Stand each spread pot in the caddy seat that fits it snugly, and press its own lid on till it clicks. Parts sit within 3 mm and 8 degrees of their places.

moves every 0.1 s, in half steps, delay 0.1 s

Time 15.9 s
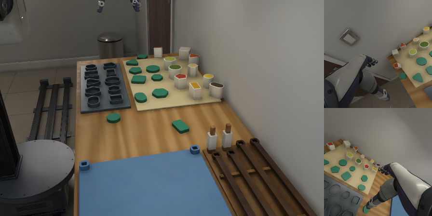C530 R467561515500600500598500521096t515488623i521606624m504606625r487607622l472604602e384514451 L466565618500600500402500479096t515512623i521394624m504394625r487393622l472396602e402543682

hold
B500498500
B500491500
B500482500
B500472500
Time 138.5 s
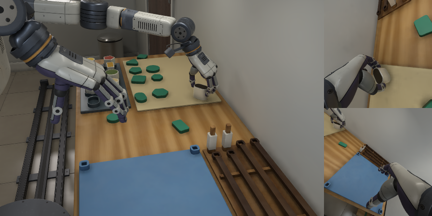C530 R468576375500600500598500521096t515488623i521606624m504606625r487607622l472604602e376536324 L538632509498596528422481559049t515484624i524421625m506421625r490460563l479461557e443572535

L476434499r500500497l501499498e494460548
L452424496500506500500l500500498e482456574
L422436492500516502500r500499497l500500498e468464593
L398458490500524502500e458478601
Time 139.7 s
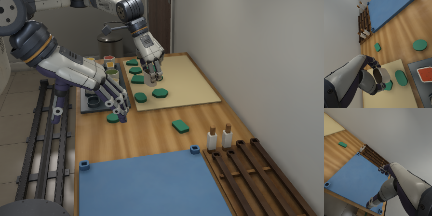C530 R468576375500600500598500521096t515488623i521606624m504606625r487607622l472604602e376536324 L486615504509596527449481584048t515484624i525421625m506421625r490458556l478459551e420562578

L382502487500524502500
L384504488500526502500
L382504487500528502500
L386514488500528502500
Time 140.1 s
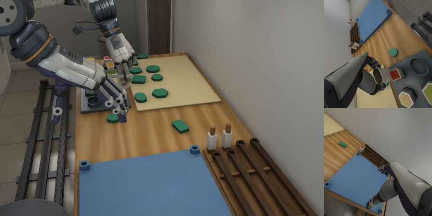C530 R468576375500600500598500521096t515488623i521606624m504606625r487607622l472604602e376536324 L463615501514596525464481592048t515484624i525421625m506421625r490458556l478459551e411562585

L392526489500526502500
L414536492500520502500e472514518
L444542494
L472538496
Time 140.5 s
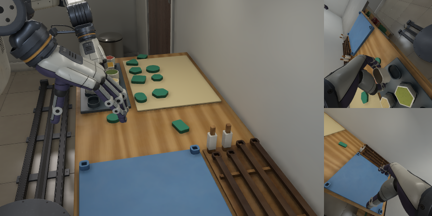C530 R468576375500600500598500521096t515488623i521606624m504606625r487607622l472604602e376536324 L445620499517596523478481596048t515484624i525421625m506421625r490458556l478459551e406564588

L490530498
L498516500
L500506500
hold
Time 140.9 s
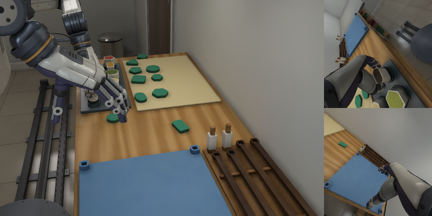C530 R468576375500600500598500521096t515488623i521606624m504606625r487607622l472604602e376536324 L441626499517596523480481596048t515484624i525421625m506421625r490458556l478459551e405567589

hold
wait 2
L500502500500500502500
L500504500499500504500
L500508500
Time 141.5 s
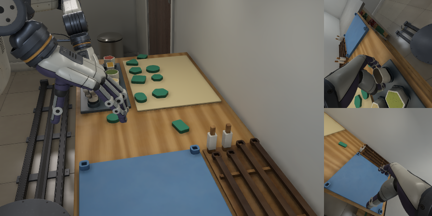C530 R468576375500600500598500521096t515488623i521606624m504606625r487607622l472604602e376536324 L441626499515596522480481596048t515484624i525421625m506421625r490458556l478459551e405567589

L500512500
L500516500
L500518500
L500518500
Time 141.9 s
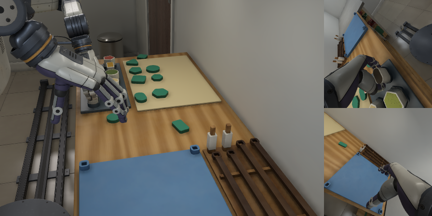C530 R468576375500600500598500521096t515488623i521606624m504606625r487607622l472604602e376536324 L441629499515596522480481596048t514484624i525421625m506421625r490458556l478459551e405568589

L500516500
L500510500t505458486i497524494r500499499l500499500
hold
hold
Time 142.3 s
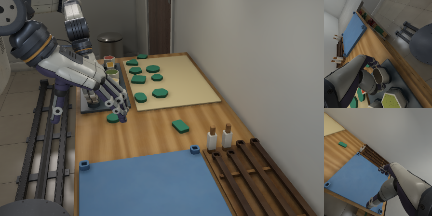C530 R468576375500600500598500521096t515488623i521606624m504606625r487607622l472604602e376536324 L441631499515596522480481596048t514485624i524421625m506422625r490458556l478458551e405570588

hold
Lt502477496i498512499m500511498
L500502502500500500500t500499500i500500501m500500501
Lt500502500i500498500m500498500
Lt500503500i500496500m500496500
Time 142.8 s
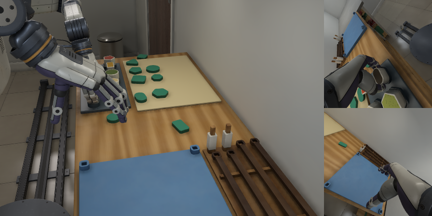C530 R468576375500600500598500521096t515488623i521606624m504606625r487607622l472604602e376536324 L441631499516596522480482596052t514487625i524419626m506420626r490457556l478458551e404570589

Lt500508499i500493499m500493499r500501502l500501501
L500502500i500493500m500493500r500502506l501502505
Lt501503500i500498500m500498500r500501504l500501503
Lt501498500i500503500m501502500r500501503l501502505
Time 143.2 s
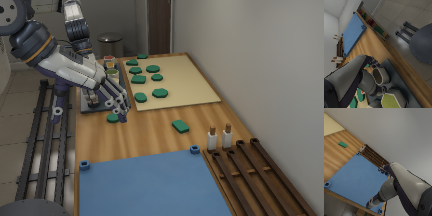C530 R468576375500600500598500521096t515488623i521606624m504606625r487607622l472604602e376536324 L441632499515596522480481596066t515493624i524412625m506413625r490459560l478460555e404570588

L500492500r500501505l501501504
L500480500t500498500l501501504
L507462508t500505500i500495500m500495500r500500504
L515444517498502502500l500500501
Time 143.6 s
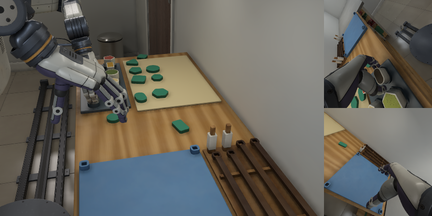C530 R468576375500600500598500521096t515488623i521606624m504606625r487607622l472604602e376536324 L442628499515596522480481596062t515492624i524415625m507415625r490460565l479461559e404568589

L532444540495506503500t500504500
L553464567492512509500m500498500
L571486589489516512500
L576498596489518512500
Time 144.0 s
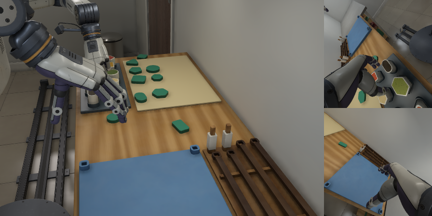C530 R468576375500600500598500521096t515488623i521606624m504606625r487607622l472604602e376536324 L451620510512598516488485598070t515496624i524411625m507411625r490460566l479461559e397564593

L576500596490518510500e491500504
L575500592490516510500
L577500592490516510500
L577502592490516510500
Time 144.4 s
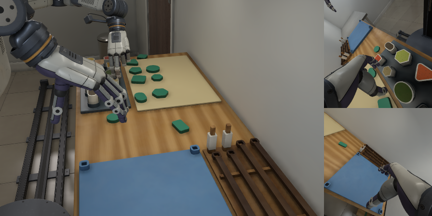C530 R468576375500600500598500521096t515488623i521606624m504606625r487607622l472604602e376537324 L463620527507599508498492600070t515496624i524411625m507410625r490460566l479461559e396565593

L573514589490516510500
L565536579492516510500
L548552561494512507500
L529556535e527520479
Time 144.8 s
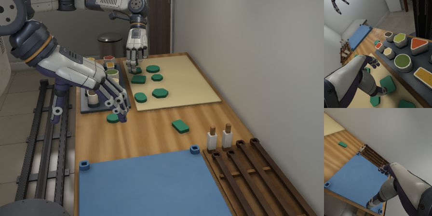C530 R468576375500600500598500521096t515488623i521606624m504606625r487607622l472604602e376537324 L477624543500600500510500600070t515496624i524411625m507410625r490460566l479461559e404569589

L511548515e510514490
L503532505e505506495
L500518502
hold
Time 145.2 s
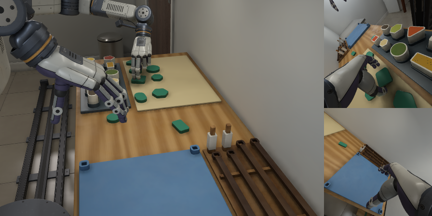C530 R468576375500600500598500521096t515488623i521606624m504606625r487607622l472604602e376536324 L479633547500600500511500599070t515496624i524411625m507410625r490460566l479461559e408572586

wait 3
L500500500
hold
hold
L500508500
L500514498
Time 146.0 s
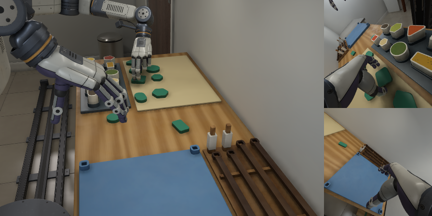C530 R468576375500600500598500521096t515488623i521606624m504606625r487607622l472604602e376536324 L479633546500600500511500599070t515496624i524411625m507410625r490460566l479461559e408572586

L500522498
L500522498500500502500t500495500i500505500m500505500
L498520498t500490500i500504500m500504500
L498512498t500496500m500504500
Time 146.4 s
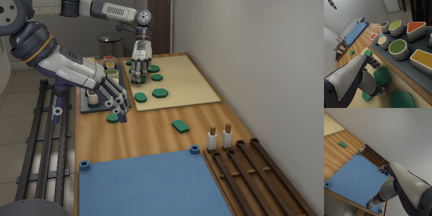C530 R468576375500600500598500521096t515488623i521606624m504606625r487607622l472604602e376536324 L479637546499600500511500599066t515494624i524413625m507413625r490460566l479461559e408574585

L500506500t500489500i500505500m500505500r500500499l500500499
Lt500502500i500501500m500501500r500500501l501500500
hold
Lt500506500i500498500r500500501l500500501
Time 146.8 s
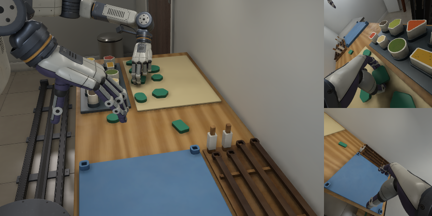C530 R468576375500600500598500521096t515488623i521606624m504606625r487607622l472604602e376536324 L479638546499600500511500599054t515486624i524417625m506417625r490460565l479461559e408575585

Lt500502500i500499500
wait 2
Lt500494500i500505500m500505500
hold
Li500505500m500505500
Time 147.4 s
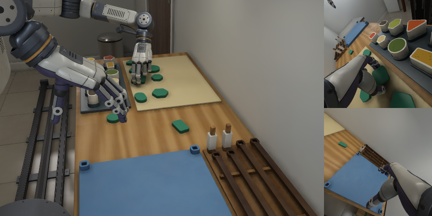C530 R468576375500600500598500521096t515488623i521606624m504606625r487607622l472604602e376536324 L479638546499600500511500599056t515488624i524418625m507418625r490460566l478461560e408575585

Lt500500501i500501500m499500500
Lt501484498i499507499m500507498r500500498l501500499
Lt502468493i499515498m500514497r500500497l501500497
Lt504457486i498521496m500520494
Li498521496r500500497l501500497
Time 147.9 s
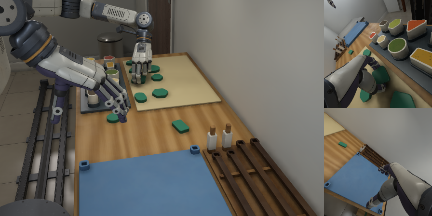C530 R468576375500600500598500521096t515488623i521606624m504606625r487607622l472604602e376536324 L479638546499600500511500599050t515485624i524420625m507420625r490460564l479461558e408575585

L500494500t504458486i498524495m499523493r500500497l501500497
L500482500
L494462501r500500497l500500498
L481440504
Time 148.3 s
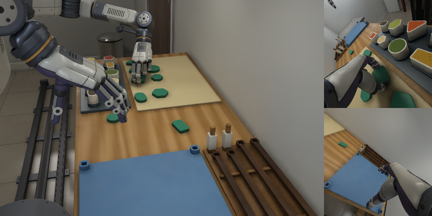C530 R468576375500600500598500521096t515488623i521606624m504606625r487607622l472604602e376536324 L479636546499600500511500599049t515484625i524420625m507420625r490460561l479461555e408574586

L459430508500496500500r500499497l500500498
L432434514500488500500e424464547
L408452519500482500500e397470554
L395470521498478500500r500499498l500499499e381478550
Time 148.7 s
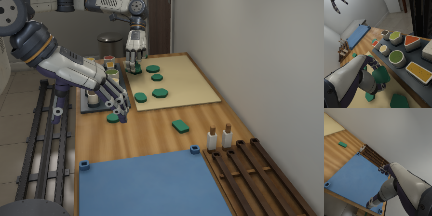C530 R468576375500600500598500521096t515488623i521606624m504606625r487607622l472604602e376536324 L469623548499600500506500600049t515485625i524421625m507420625r490459558l479461553e394567594

L391486522498476500500e372480542
L389496521500476500500
L393500522500476500500m499522494r499499499l500499499
L395504521500476500500
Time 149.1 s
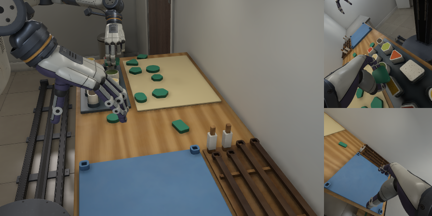C530 R468576375500600500598500521096t515488623i521606624m504606625r487607622l472604602e376536324 L450621552500600500491500600049t515485625i524421625m507420625r490459557l479460552e375564600

L410508520500480502500
L432510514
L457512509
L481514504500500500500
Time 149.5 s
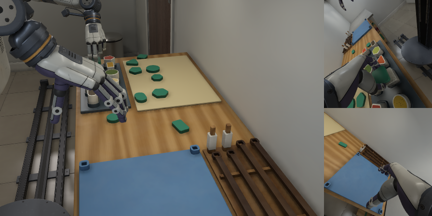C530 R468576375500600500598500521096t515488623i521606624m504606625r487607622l472604602e376536324 L432622555500600501478499598049t515485625i524421625m507420625r490458556l478459551e354561600

L493512503
hold
hold
hold
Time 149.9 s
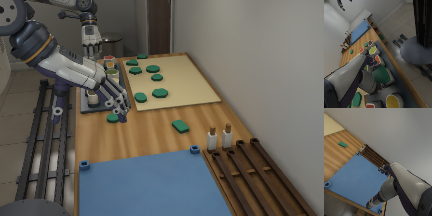C530 R468576375500600500598500521096t515488623i521606624m504606625r487607622l472604602e376536324 L429624556500600501478499598049t515485625i524421625m507420625r490458556l478459551e351561600

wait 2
L502502498498500502500
L503504497497500503500
L503510497497500503500
L502512498
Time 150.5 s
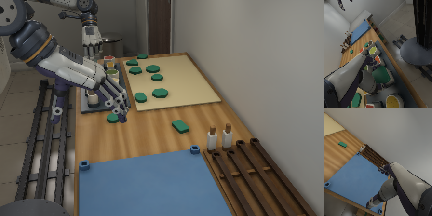C530 R468576375500600500598500521096t515488623i521606624m504606625r487607622l472604602e376536324 L430624555499600499478500598049t515485625i524421625m507420625r490458556l478459551e352561600

L500514500
L500514500
L498514500
L500516500
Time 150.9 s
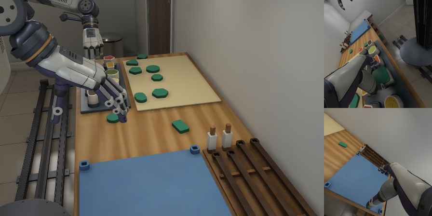C530 R468576375500600500598500521096t515488623i521606624m504606625r487607622l472604602e376536324 L430627555498600499478501598049t515485625i524421625m507420625r490458556l478459551e353562600

L500516500
L500518500
L500520500
L502522500
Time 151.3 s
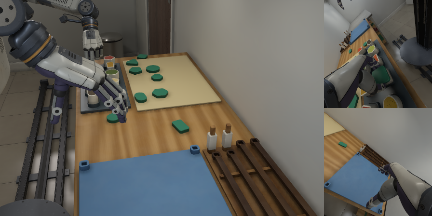C530 R468576375500600500598500521096t515488623i521606624m504606625r487607622l472604602e376536324 L430628555499600499478501598049t515485625i524421625m507421625r490458556l478459551e353562600

hold
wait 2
L500512502
L500504502t502466491i498516497m499515496r500499500
L502504502t501488498i499506499m500506499
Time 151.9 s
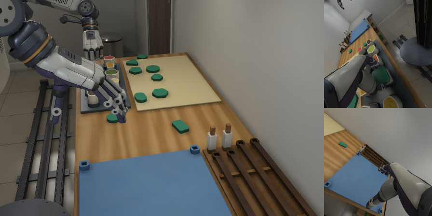C530 R468576375500600500598500521096t515488623i521606624m504606625r487607622l472604602e376536324 L430628555499600499478501598049t515486624i524422625m507422624r490458556l478459551e353562600

L502504500t500501500i500499500m500499500r500501500
Lt500503500i500497500m500497500r500501500
Lt500505500i500495500m500495500
Lt500506499i500493500m500493500r500500503l500500503
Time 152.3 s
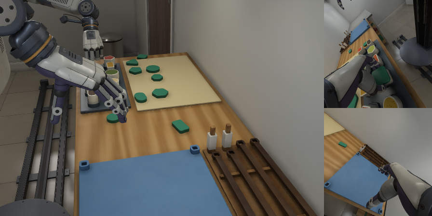C530 R468576375500600500598500521096t515488623i521606624m504606625r487607622l472604602e376536324 L430629555498600499478501598055t515489624i524419625m507419625r490458556l478459551e353562600

L500500500t500503500i500496501m500496501r500501504l500501503
Lt500499500i500500501m499500500r500501507l501502506
L500498500m499502500
L500488500r500500504l500500503
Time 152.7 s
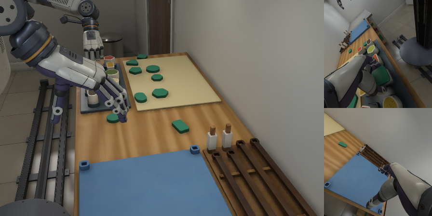C530 R468576375500600500598500521096t515488623i521606624m504606625r487607622l472604602e376536324 L430629555498600499478501598062t515492624i524415626m506415625r490460562l478461556e353562600

L504476499t500504500i500495499m500495500r500500502l500500502
L528472485r500500502
L556476469
L581488454500502500500l501500501
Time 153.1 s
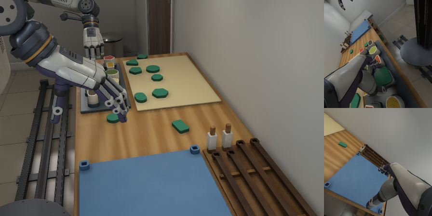C530 R468575375500600500598500521096t515488623i521606624m504606625r487607622l472604602e376536324 L433624553498600499478501598068t515495624i524411625m506411625r490460565l478461559e358563601

L595494449r500500501e608514494
L600498446500504498500
L600498444502504498500
L598500443
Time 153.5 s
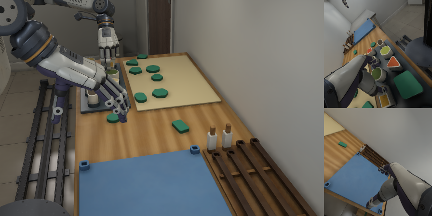C530 R468576375500600500598500521096t515488623i521606624m504606625r487607622l472604602e376536324 L452623543499600499480501598070t515496624i524411625m506411625r490460566l479461559e380566599

L600502444500502498500
L602504444500504498500
L600506444e605508449
L598512445500502498500e596506445
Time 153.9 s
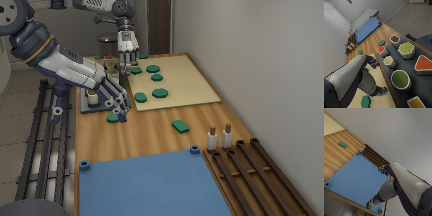C530 R468576375500600500598500521096t515488623i521606624m504606625r487607622l472604602e376536324 L472624532499600500483500598070t515496624i524411625m506411625r490460566l479461559e402569590

L595518447501502496500
L593528448
L586534453500502498500
L570534462500502498500
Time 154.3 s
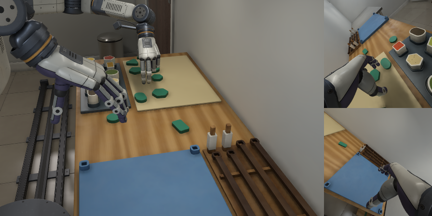C530 R468576375500600500598500521096t515488623i521606624m504606625r487607622l472604602e376536324 L489627523499600500484500599070t515496624i524411625m506411625r490460566l479461559e415571581

L549528472
L530520484
L516512493500502498500
L507506497
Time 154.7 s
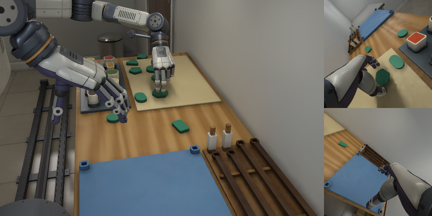C530 R468576375500600500598500521096t515488623i521606624m504606625r487607622l472604602e376536324 L500632517500600500485500599070t515496624i524411625m506411625r490460566l479461559e425574570

hold
hold
hold
hold
L500506500
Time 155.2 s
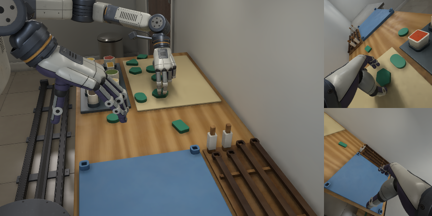C530 R468576375500600500598500521096t515488623i521606624m504606625r487607622l472604602e376536324 L501633516500600500486500599070t515496624i524411625m506411625r490460566l479461559e426575569

L500514500
L500522498500498500500
L500524498t500495500i500505500m500505500e500504498
L500518500t500491500i499506500m500504500r500500499
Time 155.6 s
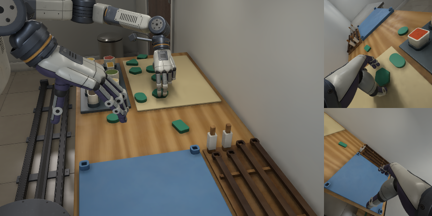C530 R468576375500600500598500521096t515488623i521606624m504606625r487607622l472604602e376536324 L501636516500600500485500599070t515496624i524411625m506411625r490460566l479461559e426576569

L500510500t500496500i500504500m500504500r500501500
L500504500t500490500i499506500m500504500r500500499l500500499
Lt500502500i500500501m500501500r500500501l500500501
Ll500500501
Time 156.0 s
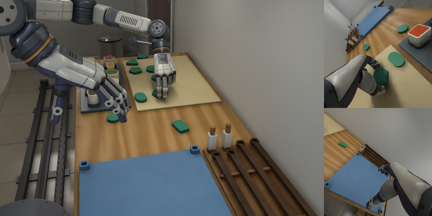C530 R468576375500600500598500521096t515488623i521606624m504606625r487607622l472604602e376536324 L501638516500600500485500599057t515488624i524417625m506416625r490460566l479461559e426577569

Li500498500
hold
Lr500500499
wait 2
Lt500494500i500505500m500505500
hold
